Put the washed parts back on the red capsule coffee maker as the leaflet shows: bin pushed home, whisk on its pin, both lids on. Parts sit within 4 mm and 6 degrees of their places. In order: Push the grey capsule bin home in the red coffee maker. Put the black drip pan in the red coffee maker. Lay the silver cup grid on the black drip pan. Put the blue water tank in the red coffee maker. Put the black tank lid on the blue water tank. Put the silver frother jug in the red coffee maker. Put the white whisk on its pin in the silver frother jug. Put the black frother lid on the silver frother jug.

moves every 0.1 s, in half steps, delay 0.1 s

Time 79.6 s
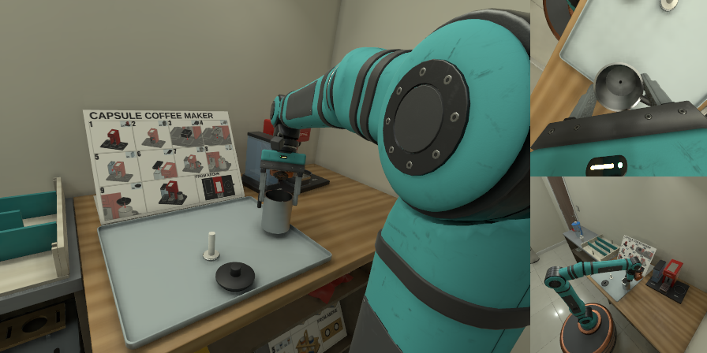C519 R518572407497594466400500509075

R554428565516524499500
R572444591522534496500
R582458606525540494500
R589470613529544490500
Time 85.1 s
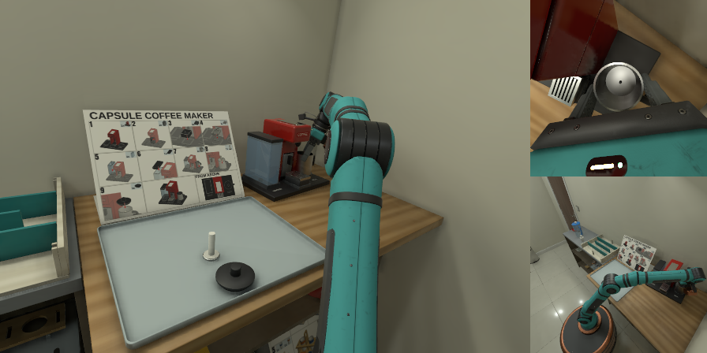C519 R548573518466594505514500599075

hold
hold
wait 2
R507480495
R513460494
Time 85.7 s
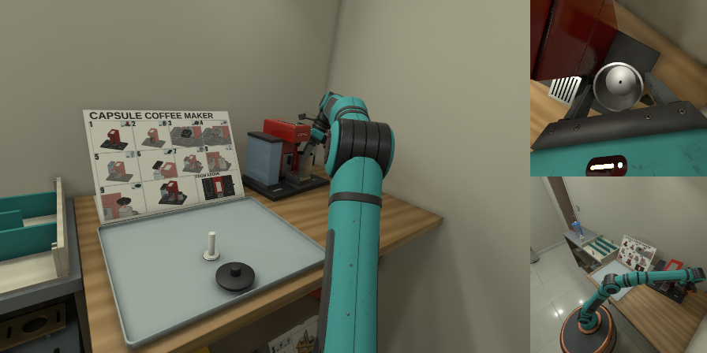C519 R548573518466594505514500599088

R520442487502498500500
R525434474501494496497
R527430446500486488507
R527432416498480482506
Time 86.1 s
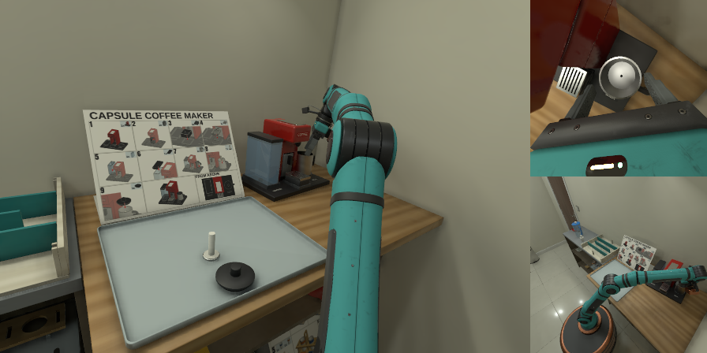C519 R551565516467594505512499599085

R526432389499474474500
R526434372500468470497
R522438363500464466500
R518444358502462466496
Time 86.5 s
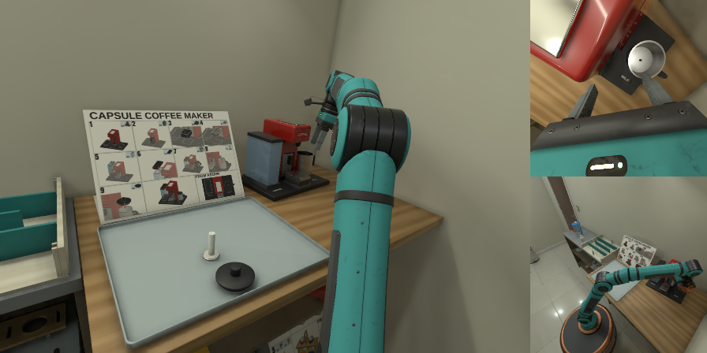C519 R555555499479598501498499600079

R505452356504460466500
R493460355505456466497
R478472355507454467500
R466482357509454469497
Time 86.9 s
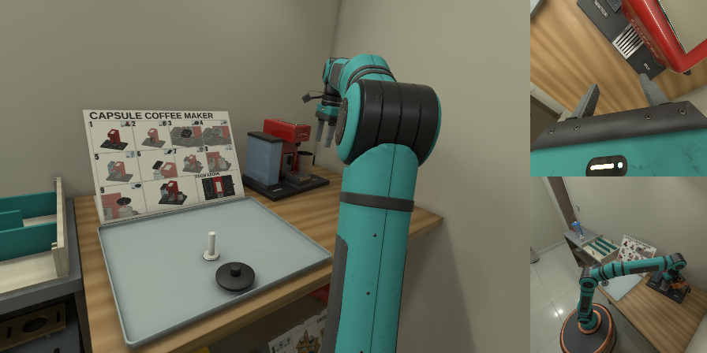C519 R556548477497600500475499597072

R450494363510454472500
R441502368511454474496
R431510372512454477500
R427516375513454480496
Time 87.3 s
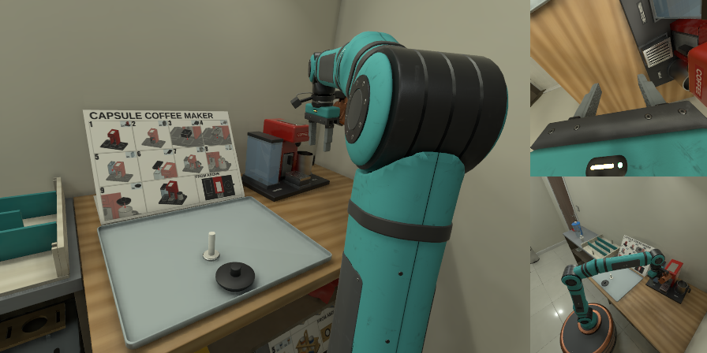C519 R548547456512599507452499587065

R423518375514454480500
R422518376514454483500
R421518377515454484500
R421518378515452486495
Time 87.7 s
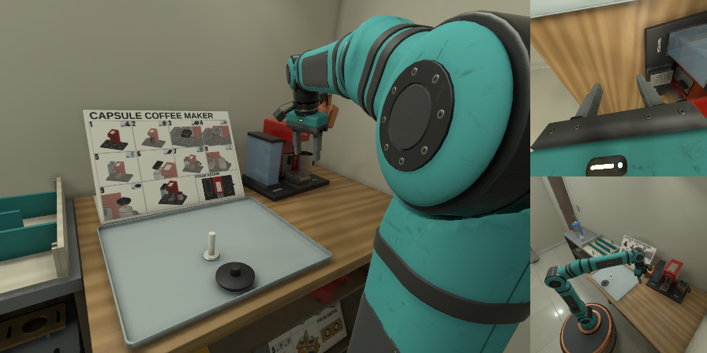C519 R536550437519596519431500573061

R419520378513452490500
R416520379512452492500
R414522380509452496500
R410524382506450498494
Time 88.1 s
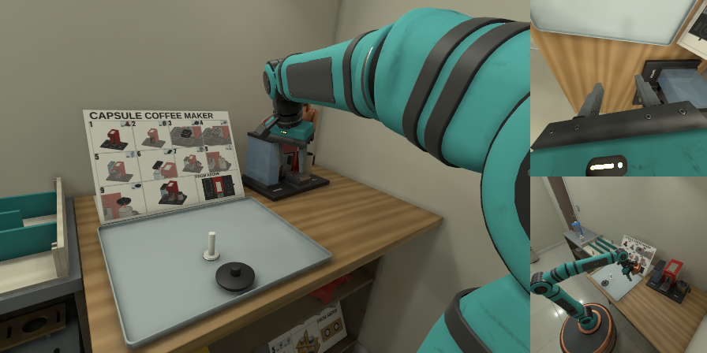C519 R523554418519593531415500552056

R408528382501448502500
R404530384496448502496
R403532386493446503500
R401534386490446503497
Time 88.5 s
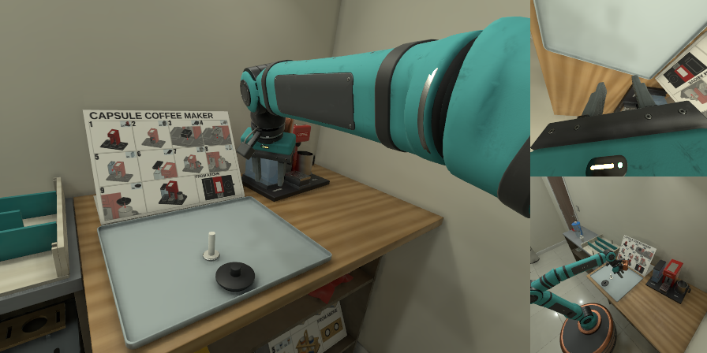C519 R506559398509593536403501523046

R399534386488446503500
R401534386488446502497
R404536390486446503500
R411536399488450502500
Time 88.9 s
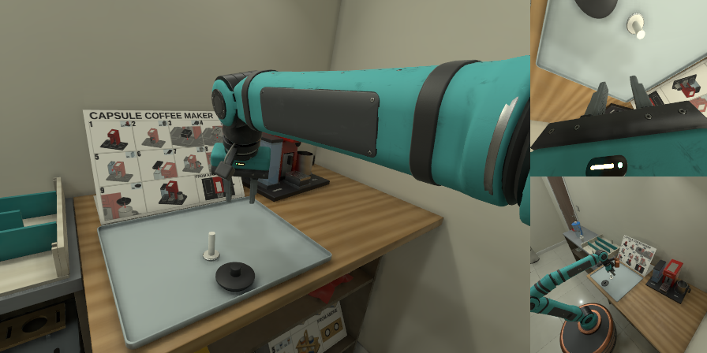C519 R493564383501594533400501497040

R432542428490464501500
R455544460494478501500
R478534486
R491520496
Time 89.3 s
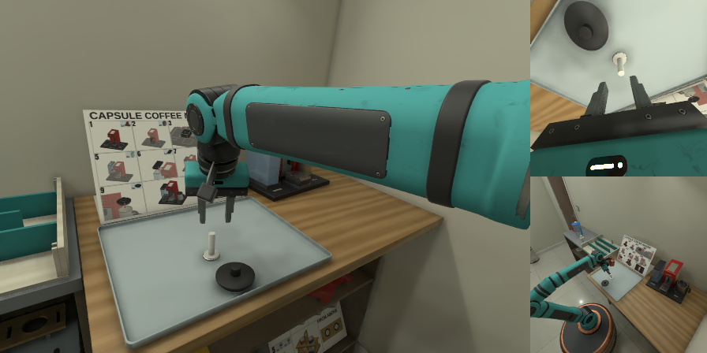C519 R482571372495596528402501478040

R496506499498498502500
hold
R500500498
hold
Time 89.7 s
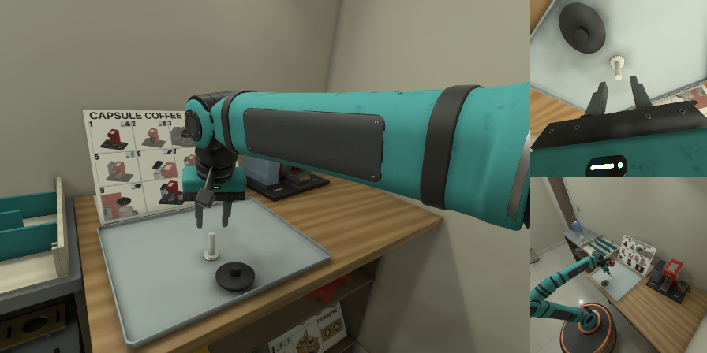C519 R481572372494596527403500477040

hold
hold
R502498500
hold
R502500500
R502500500
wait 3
R499520506
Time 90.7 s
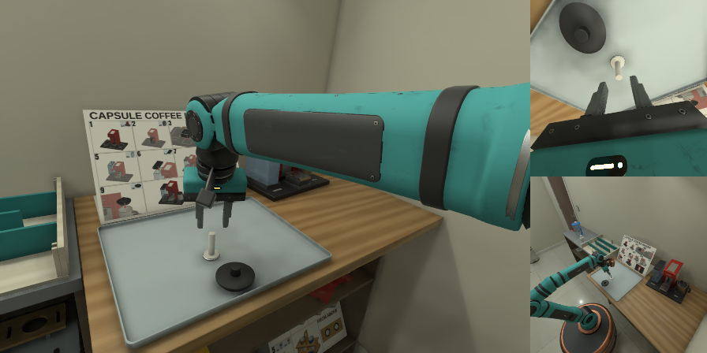C519 R482573372494596527403500477040

R497544512
R496560516
R496558516
R500540510
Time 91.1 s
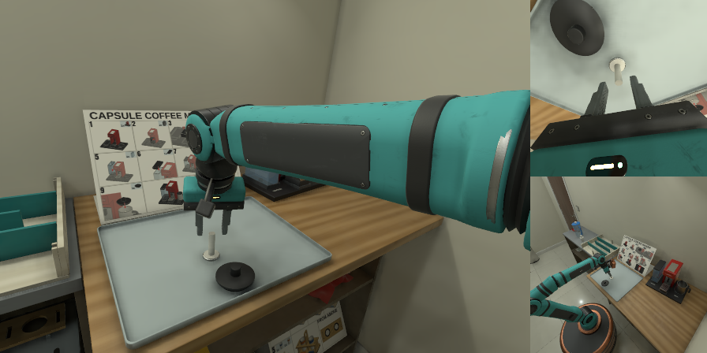C519 R481579374494596527403500477040

R501522504
hold
hold
hold
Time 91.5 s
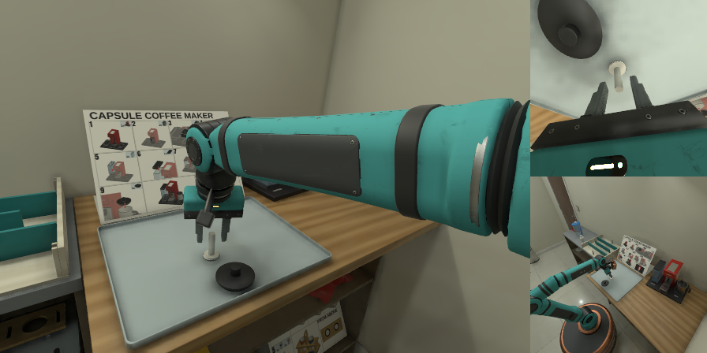C519 R481583375494596527403500477040

hold
R500498500500500500460
hold
hold
R502498499
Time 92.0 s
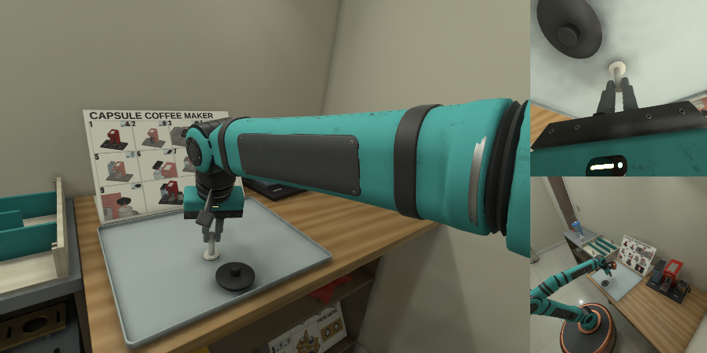C519 R481584375494596527403500477012

hold
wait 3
R502478500
R503458503
R514444518500496500500
